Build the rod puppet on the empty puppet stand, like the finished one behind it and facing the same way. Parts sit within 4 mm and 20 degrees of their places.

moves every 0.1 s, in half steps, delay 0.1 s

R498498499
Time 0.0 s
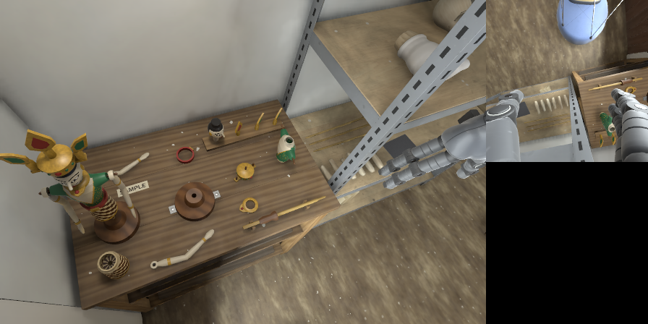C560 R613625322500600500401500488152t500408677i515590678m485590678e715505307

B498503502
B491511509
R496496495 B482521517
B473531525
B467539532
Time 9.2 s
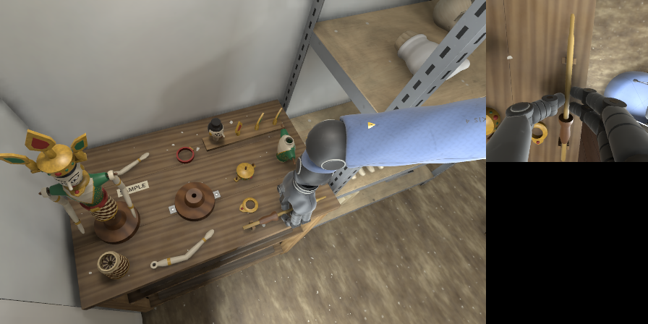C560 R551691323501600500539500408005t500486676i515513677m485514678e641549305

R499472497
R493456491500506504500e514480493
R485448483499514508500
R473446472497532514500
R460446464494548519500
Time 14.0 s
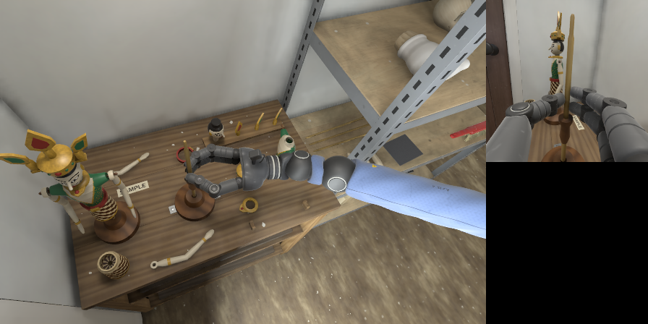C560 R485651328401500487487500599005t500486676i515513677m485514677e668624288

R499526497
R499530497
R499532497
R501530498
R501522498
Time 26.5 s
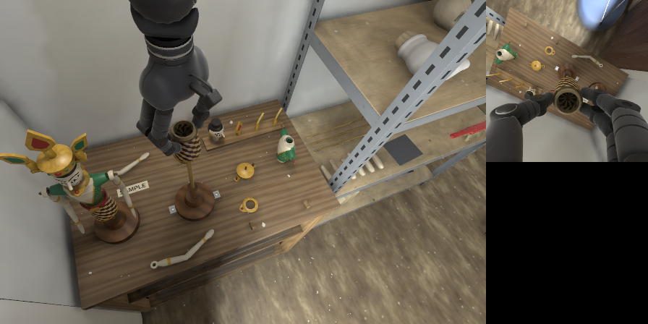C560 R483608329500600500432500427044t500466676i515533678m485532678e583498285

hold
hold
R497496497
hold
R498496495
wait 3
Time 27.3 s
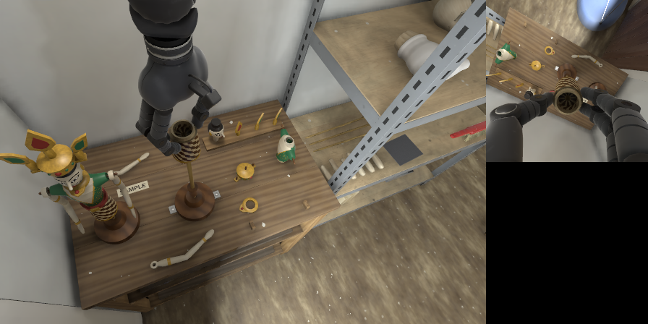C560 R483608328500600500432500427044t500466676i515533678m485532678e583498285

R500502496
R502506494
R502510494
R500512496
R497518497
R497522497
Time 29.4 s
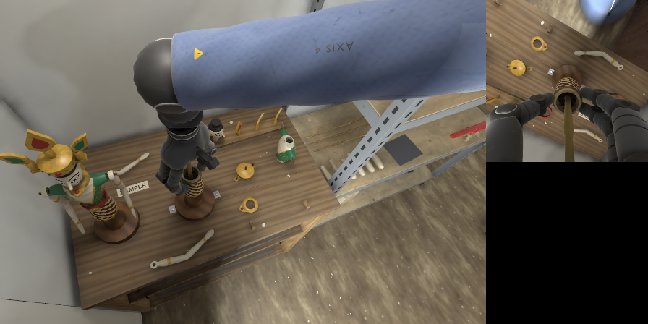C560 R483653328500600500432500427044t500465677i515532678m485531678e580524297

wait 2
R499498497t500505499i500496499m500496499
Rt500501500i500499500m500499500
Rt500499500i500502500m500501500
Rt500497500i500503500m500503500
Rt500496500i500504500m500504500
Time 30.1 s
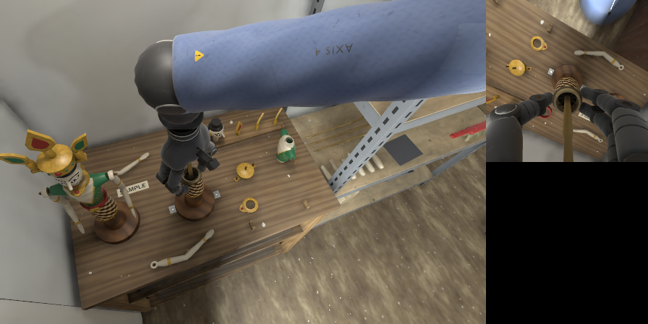C560 R483653328500600500432500427047t500464677i515534679m485533678e580524297

Rt500494500i500507500m500507500
Rt500496500i500505500
hold
hold
hold
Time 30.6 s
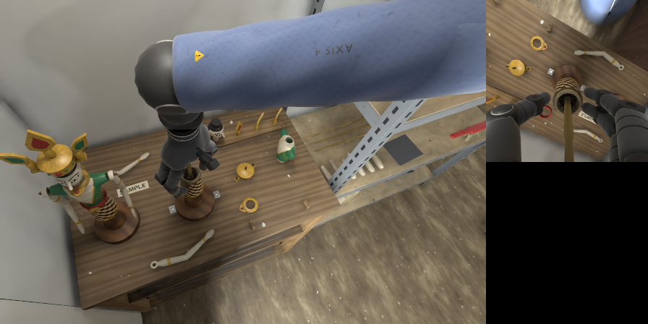C560 R483653328500600500432500427059t500458677i515540678m485540678e580524297

hold
hold
hold
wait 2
R499486497
R499472497t500496500i500504500m500504501
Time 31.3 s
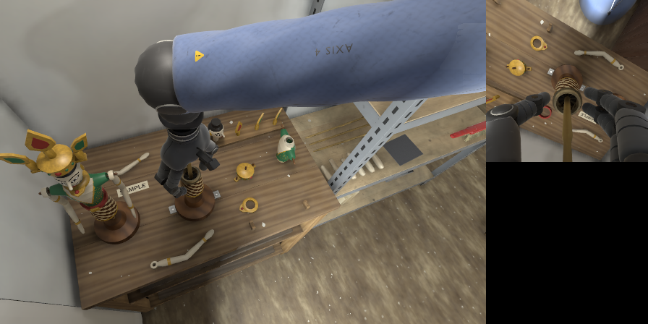C560 R483653328500600500432500427059t500458677i515540678m485540678e580524297

R497460497t500495500i500505500m500505501
R490456498500498500500m500504500
R471472503500488500500
R449494509500476500500
R430518519500460500500e410516478
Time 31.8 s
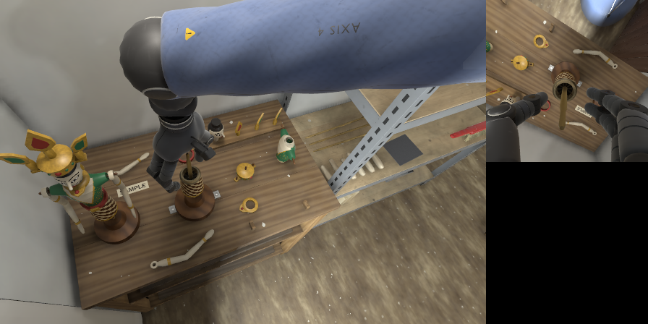C560 R477646330499600500439499421068t500454677i515545678m485544678e575520294

R420534528500444500500e396530475
R427542535502434501500e407552484
R440548540502430501500e423572492
R459550548502430501500e437588500
R473554551504430502500e453592505
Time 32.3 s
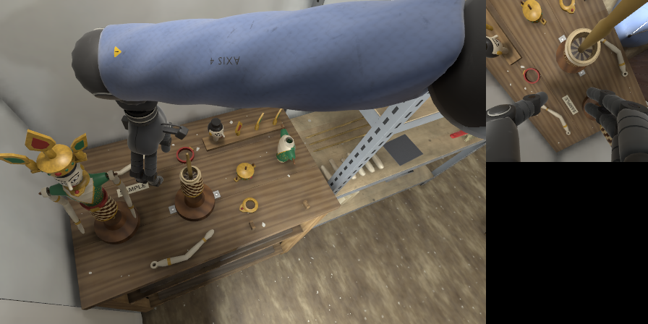C560 R460657340500600499493499400068t500454677i515545678m485545678e553534290

R488554556504430502500e465588505
R501554556502430501500e469582502
R514554560502430501500e477578504
R527554561502430501500e485578505
R538554561502432501500e494578509
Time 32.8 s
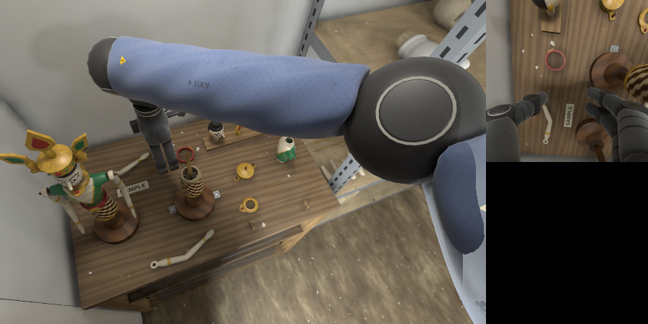C560 R461672356500600499555499416068t500454677i515545678m485545678e546553291

R545554559502438501500e500574511
R543546548502452501500e500560506
R535538531502468501500e501548503
R517526516503484499500e493536501
R507520503e486536497
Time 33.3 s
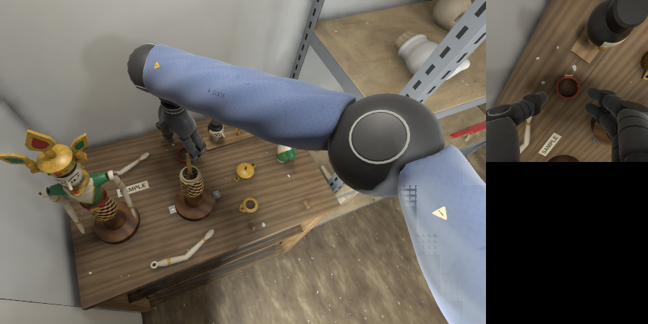C560 R470684367500600500582500443068t500454677i515545678m485545678e548565294

R500508496e486530497
R501500498502500501500e493524497
hold
hold
hold
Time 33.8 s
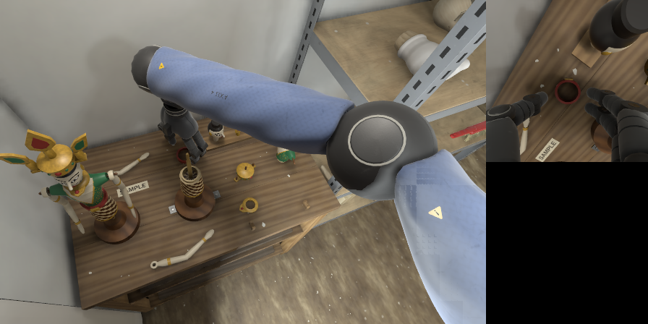C560 R471686368500600500582500443068t500454677i515545678m485545678e549568294

hold
R500504496
R502516496
R503528499
R503532499
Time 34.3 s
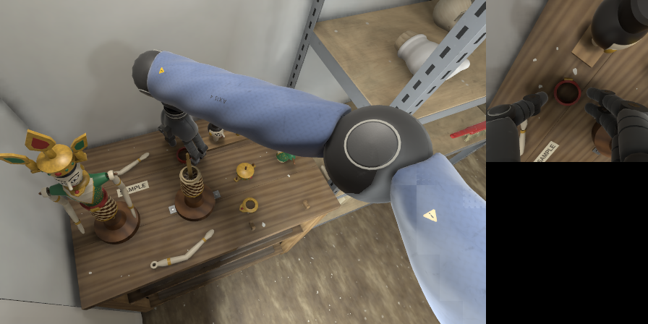C560 R471689368500600500582500443068t500454677i515545678m485545678e548571294

R501526498
R500516496
R500506496
hold
Rt500505500i500495500m500495500
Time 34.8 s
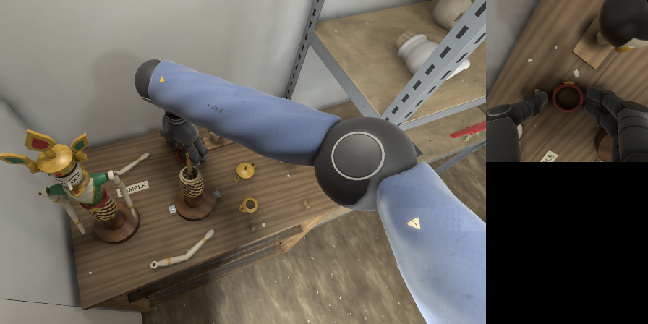C560 R471693368500600500583500444068t500454677i515545678m485544678e546574293

R502504496
Rt500505500
Rt500505500i500495500m500495500
Rt500506500i500495500m500495500
Ri500495500m500495500
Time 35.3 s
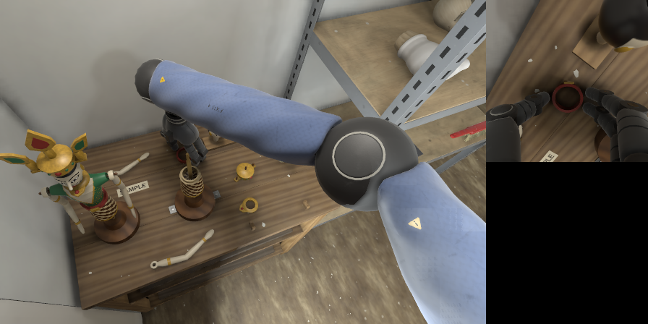C560 R471693368500600501582500443060t500458677i515541678m485539678e547573293

Rt500506499i500495500m500495500
Rt500506499i500495500m500495500
Rt500506500i500495500m500495500
Rt500500501i500495500m500499500
Rt500499500i500499500
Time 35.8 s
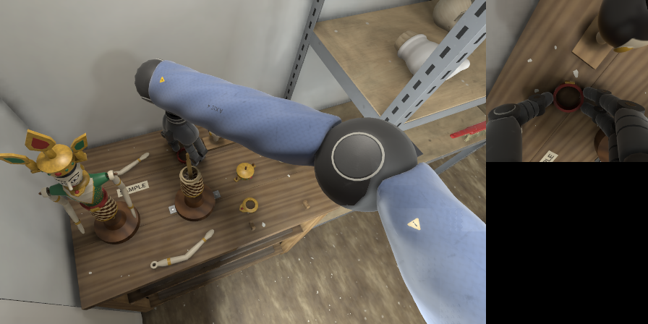C560 R471693368500600500582500443051t500464677i515538678m485537678e547574293

Rt500503499i500498499m500497499
Rt500506498i500496499m500495499
Rt500509498i500494499m500493499
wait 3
R500504496
hold
hold
R500492496
R500476496500502500500
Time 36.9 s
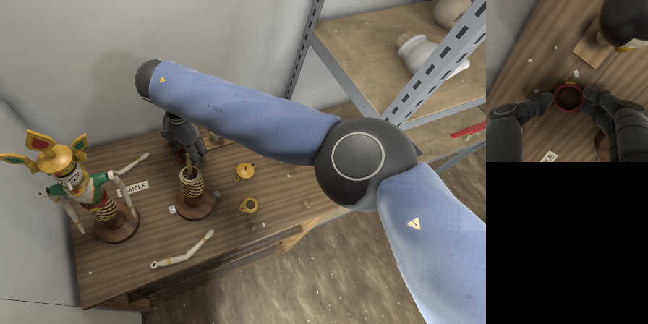C560 R471693368500600500583500444049t500465676i515537678m485536678e547573293

R502444494500510500500
R504416491502520501500
R506392485502540501500
R506382479500558500500
R505382476498568499500e519440501
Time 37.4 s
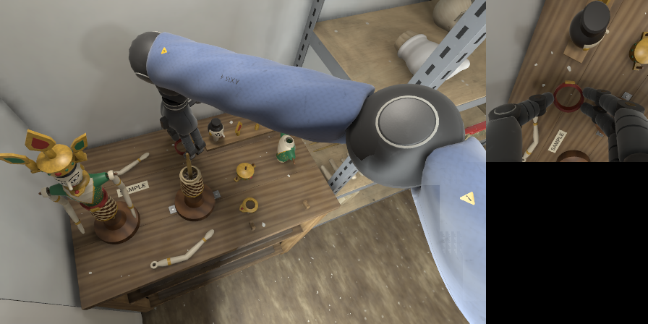C560 R471671365499600502564502423049t500465676i515537678m485536678e556559297

R507392473498572499500e512430496
R508400471498574499500e511430494
R508404471498574499500e513430490
R508408469498572499500e510432487
R509410467498572499500e513430484
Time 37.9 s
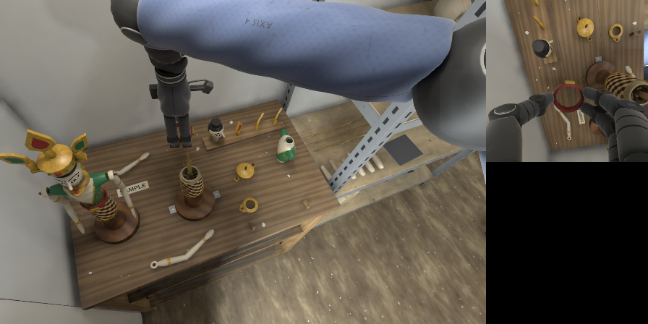C560 R474645358499600502502502400049t500465676i515537678m485536678e564537296

R510412465500574500500e519436486
R511412461500574500500e518434483
R512414455497572501500e517428479
R512414449497572501500e522430479
R519420438498572499500e532434481
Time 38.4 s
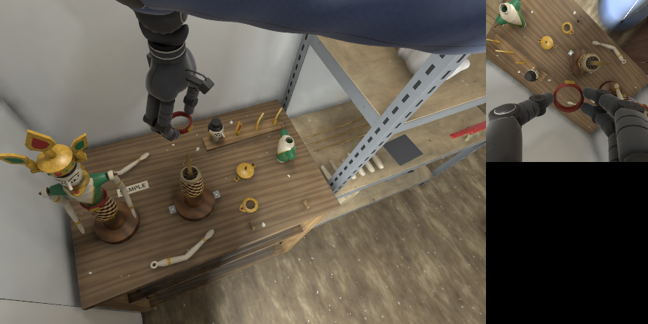C560 R477622348499600502439501421049t500465676i515537678m485536678e572516292

R522430429500568500500e536436480
R523458423500556500500e541460491
R521490427497544501500e541492506
R514528443497532501500
R508556464498522499500
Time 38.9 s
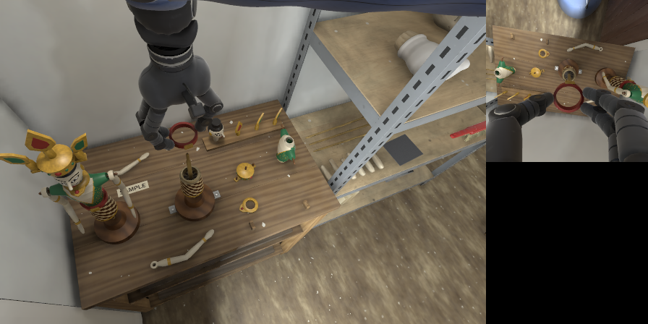C560 R483615330499600503409500458049t500465676i515537678m485536678e585507290

R503584482498512499500
R499598493
R499594497e490558524
R500576496e491546518
R500550496e493534512
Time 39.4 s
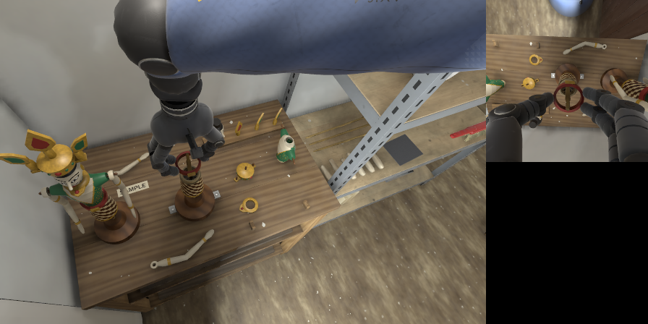C560 R483638328500600502407500463049t500465676i515537678m485536678e584521296

R500530496
R499512497
hold
hold
hold
R498500499500498500500
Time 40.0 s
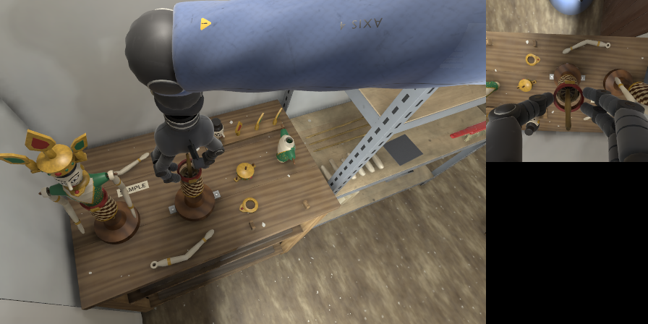C560 R483643328499600502407500463049t500465676i515537678m485536678e584523297

R500504500
R500508500499498502500
R498508499
R499508497
R499510497
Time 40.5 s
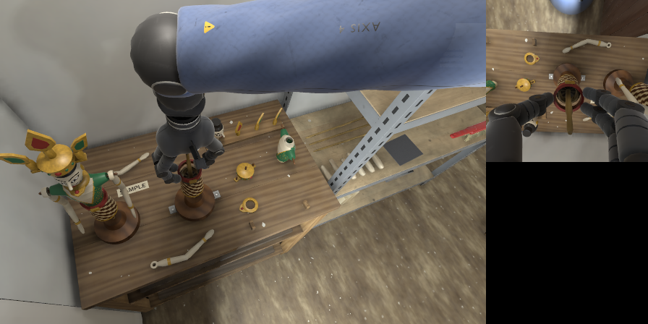C560 R483645329498600501408499461049t500465676i515537678m485536678e584525298

R499510497
R499508497
R499508497
R499506497
R499502497
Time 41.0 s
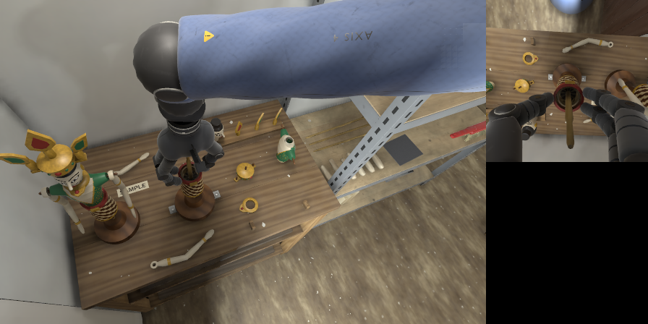C560 R483648329498600501408499461049t500465676i515537678m485536678e584527299

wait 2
Rt500504499i500497499m500496499
Rt500501500i500499500m500499500
Rt500499500i500501500m500501500
Rt500498500i500503500m500503500
Rt500497500i500504500m500504500
Rt500492500i500506500m500506500
Ri500504500
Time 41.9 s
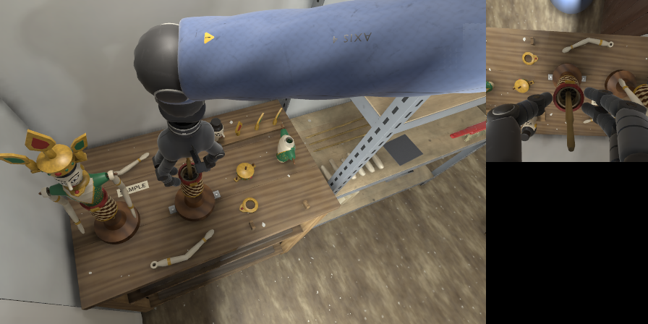C560 R483648329498600501408499461058t500460676i515541678m485540678e584527299

hold
hold
Rm500501500
hold
R499498497
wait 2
R499484497
R499468497
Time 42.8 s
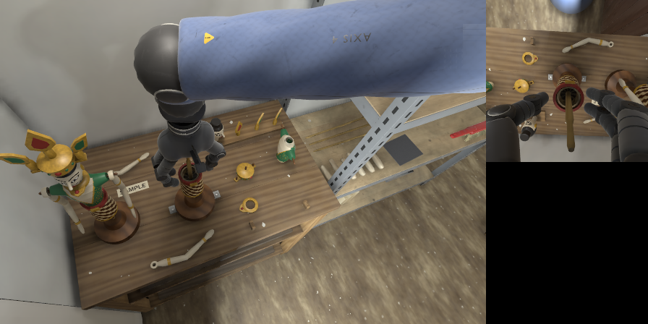C560 R483648329498600501408499461065t500455676i515543678m485543678e584527299

R501444498
R503422499499496497500e498458484
R507406503500478496500e492438473
R514400508500458494500e488428465
R526408515501446492500
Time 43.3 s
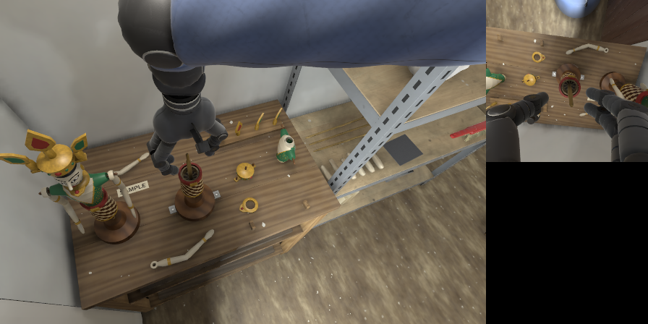C560 R485628330500600501415501447065t500455676i515543678m485543678e585513293

R537424521500440489500
R548450530500436489500
R557476536498434488500
R561500540496432488500e495476485
R558514537496430488500e490482487
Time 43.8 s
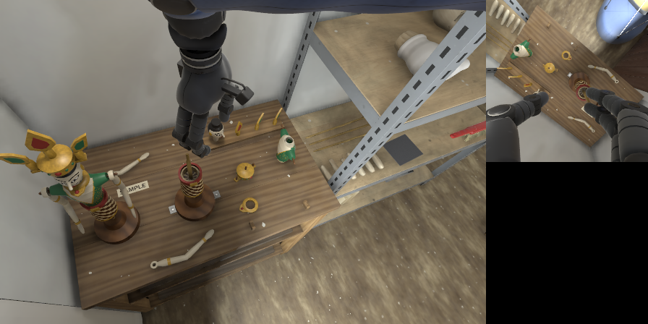C560 R499617339508600503459506409065t500455676i515543678m485543678e586500286

R555524535495428487500e494502500
R552530532494428489500e496516509
R550536531492430488500e494520510
R549538529492430488500e495530517
R545538527490428487500e489528515
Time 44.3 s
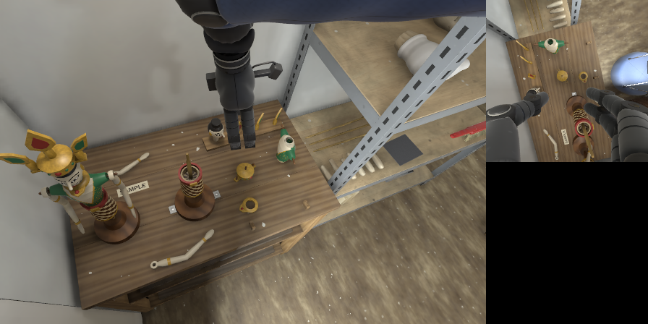C560 R513626348517599504524500403065t500455676i515543678m485543678e586502288

R543540526490428487500e489530515
R543542526488430487500e487534516
R543546526486430486500e492542520
R544546529486430486500e492544520
R545550527485430485500e495548522
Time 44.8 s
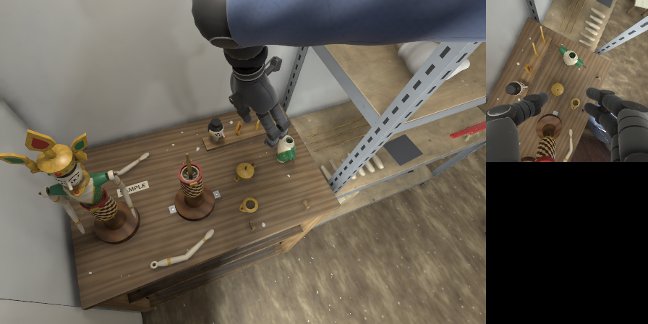C560 R525638356525597506577483439065t500455676i515543678m485543678e585509292

R547552528484430487500e493548523
R547556528482432486500e496554524
R552562532482432486500e496560526
R552568532480436485500e496566526
R546566530484446487500e496566524
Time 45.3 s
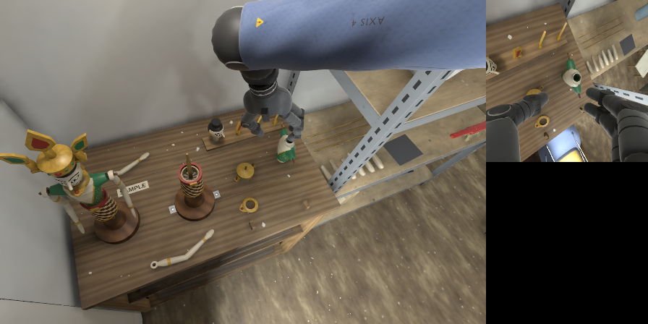C560 R539655365534594507594466499065t500455676i515543678m485543678e586522298

R538560524487458490500e497556518
R523544512493476495500e498544514
R508524501e502534512
R499508497500498500500e504530510
R497502497e503526508
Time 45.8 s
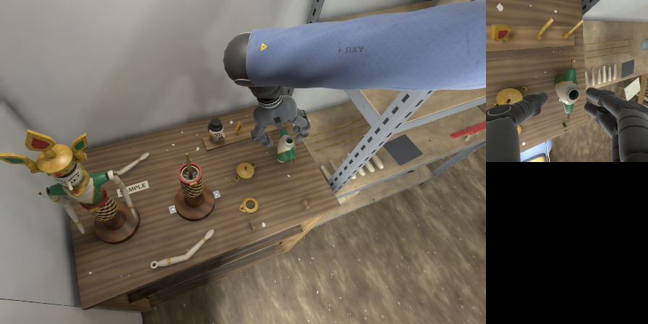C560 R544665369536593508591463520065t500455676i515543678m485543678e587531301

Re498520506
hold
hold
hold
R504502500
R510512502
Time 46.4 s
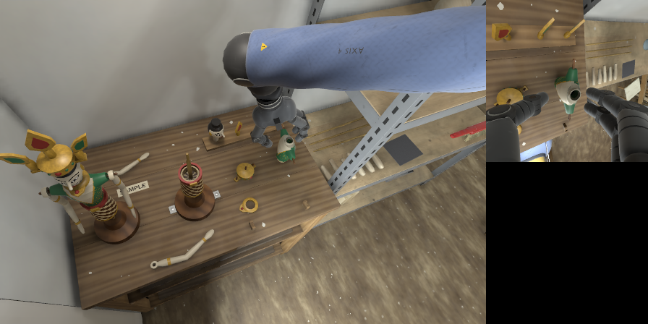C560 R545666369536593508591463520065t500455676i515543678m485543678e588533302

R516528502
R518538503503500499500
R518540503
R514536502
R511526500
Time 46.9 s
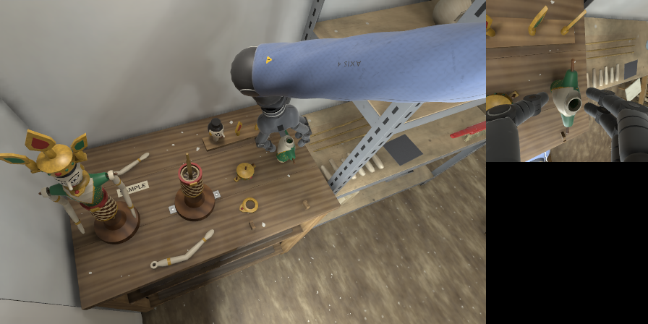C560 R549676371537593509590462520065t500455676i515543678m485543678e590539304

R505516498
hold
hold
R501496498t500504500i500496500m500496500
Rt500505500i500495500m500495500
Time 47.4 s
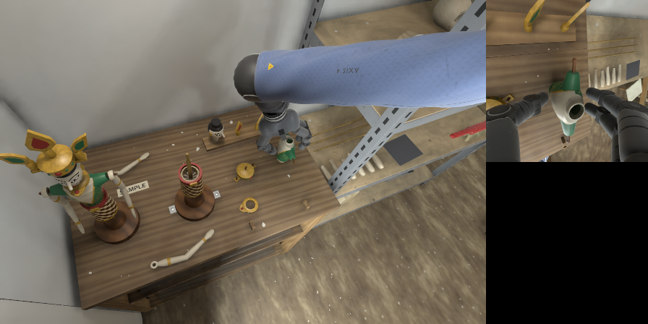C560 R550678371537593509590462520064t500456676i515543678m485543678e590540304

Rt500505500m500495500
Rt500505500i500495500m500495500
Rt500505500i500496500m500495500
Rt500505500i500495500m500495500
Rt500499500i500496500m500499500
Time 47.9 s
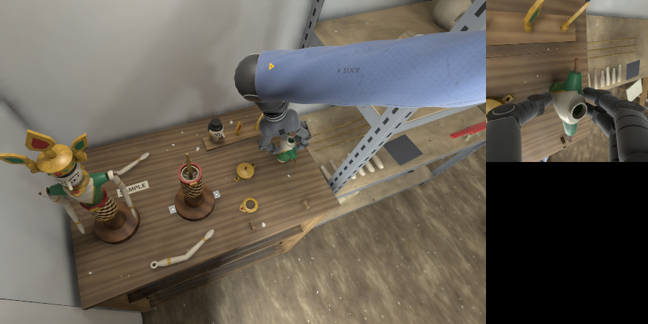C560 R550678371537593509590462520051t500463677i515536678m485536678e590540304

Rt500499500i500500501
Rt500504499i500499500m500498499
Rt500508498i500496499m500495499
Rt500511498i500494499m500493499
Ri500494499m500493499
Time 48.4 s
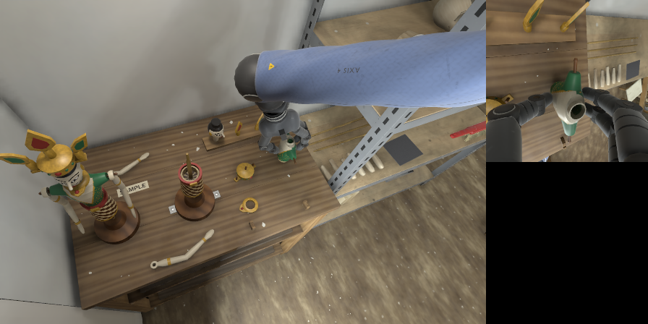C560 R550678371537593509590462520048t500464676i515534678m485535678e590540304

Ri500494499m500492499
hold
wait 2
R499486497
R497472497
R493448495501506503500
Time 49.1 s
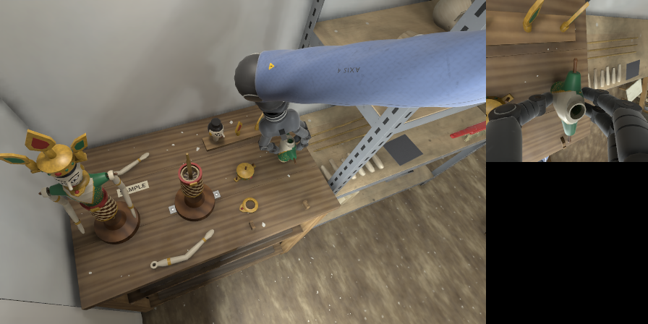C560 R550677371537593509590462520047t500464676i515534678m485534678e591539304

R489426491502514505500
R476408484503526508500
R465404475504540510500
R452402470505554513500
R443406464505562515500e496466488
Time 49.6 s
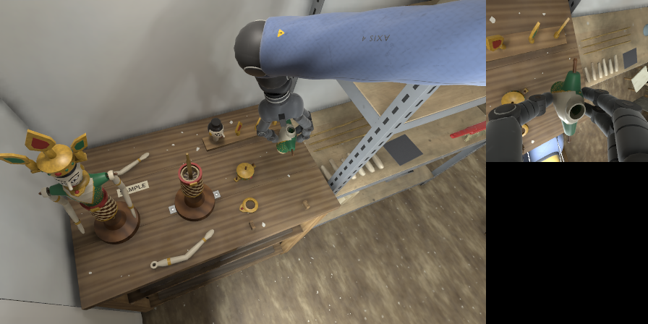C560 R544657367531595504595469497047t500464676i515534678m485534678e596528301

R438414462503566514500e487462484
R437420459501568513500e483464484
R438428462500568511500e482472486
R438434462498568510500e481470484
R439438460496570509500e485478489
